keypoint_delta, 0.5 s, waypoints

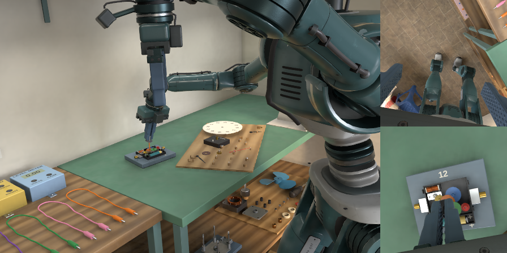R -179 483 1349, -26 95 15, 76 10 64, 5. L -63 161 694, 0 100 0, -3 0 100, 110. Base. Camera 571, -2 32 95, 100 5 0

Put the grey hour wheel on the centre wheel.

R499506500505500503499500497 B500500500
